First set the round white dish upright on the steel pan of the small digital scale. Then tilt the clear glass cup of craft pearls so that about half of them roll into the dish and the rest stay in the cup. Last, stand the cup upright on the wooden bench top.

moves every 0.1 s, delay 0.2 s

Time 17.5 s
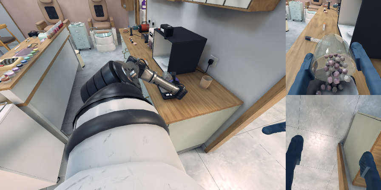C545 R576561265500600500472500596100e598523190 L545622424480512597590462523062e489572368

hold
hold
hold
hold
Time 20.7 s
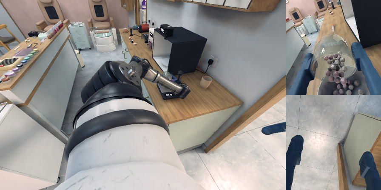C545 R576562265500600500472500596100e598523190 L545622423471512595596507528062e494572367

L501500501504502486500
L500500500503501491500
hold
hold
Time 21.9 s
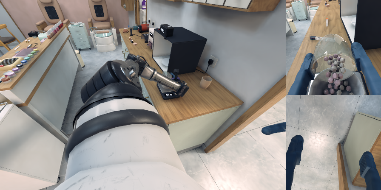C545 R576562265500600500472500596100e598523190 L545622424476521595595483527062e489570369

L499493503477502502500
L499494502478502501500
L501495498478503500500
L507494480476502497500
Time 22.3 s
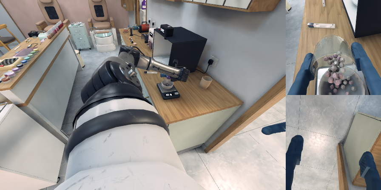C545 R576562265500600500472500596100e598523190 L544620426478552582595495529062e483561372

L514493459473500493500
L518494449472500492500
L518498449471500492500
L518503448470500492500
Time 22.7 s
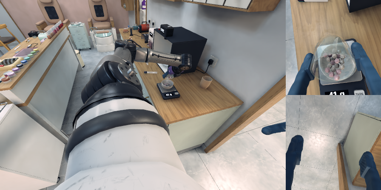C545 R576562265500600500472500596100e598523190 L547617417483580558596500527062e480555373

L518506447470499492500
L518510447471499492500e503501500
L517515448473500492500
L516521453476500493500
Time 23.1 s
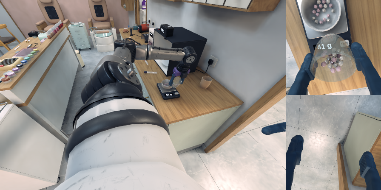C545 R576562265500600500472500596100e598523190 L557618391496599513596500527062e480554373

L514527459481500495500
L510529470489499497500
L506528480
L503525488499500500500
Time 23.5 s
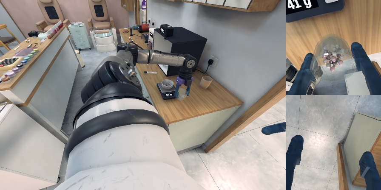C545 R576562265500600500472500596100e598523190 L563626374505598483596500527062e482558372

L502521494
L501517497
L500513499
L500507500
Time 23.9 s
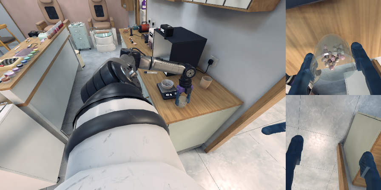C545 R576562265500600500472500596100e598523190 L565638367506598479596500527062e484563371

hold
hold
hold
hold
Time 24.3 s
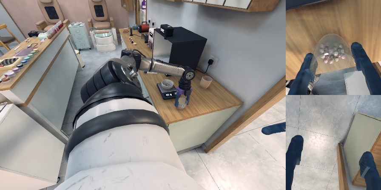C545 R576562265500600500472500596100e598523190 L565641367506598480596500527062e485565371

hold
L500500500500500500523
hold
hold
hold
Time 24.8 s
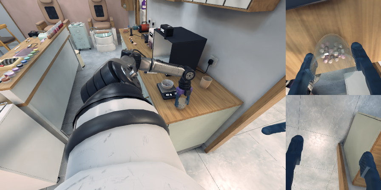C545 R576562265500600500472500596100e598523190 L565641367506598480596500527062e485565371

hold
hold
L500497500
L500483501
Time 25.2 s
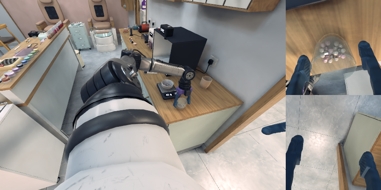C545 R576562265500600500472500596100e598523190 L565641367506598480596500527085e485565371

L499467503
L498457506
L497455508
L498457509
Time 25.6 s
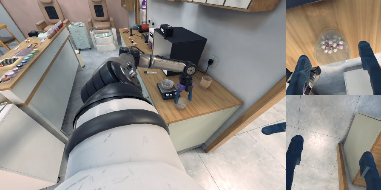C545 R576562265500600500472500596100e598523190 L565633368506598480596500527085e483562371

L498464508
L498479505
hold
hold
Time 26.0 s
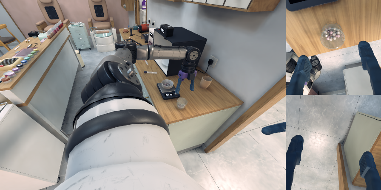C545 R576562265500600500472500596100e598523190 L563613372506598480596500527085e481555373

hold
hold
hold
hold
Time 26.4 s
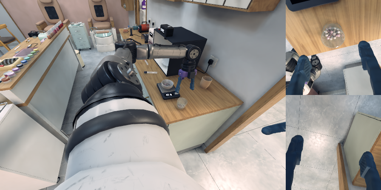C545 R576562265500600500472500596100e598523190 L563613372506598480596500527085e481555373

hold
hold
hold
hold
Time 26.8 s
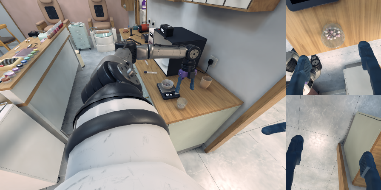C545 R576562265500600500472500596100e598523190 L563613372506598480596500527085e481555373

hold
hold
hold
hold
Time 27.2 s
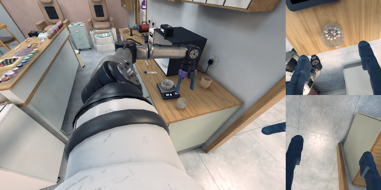C545 R576562265500600500472500596100e598523190 L563613372506598480596500527085e481555373

done
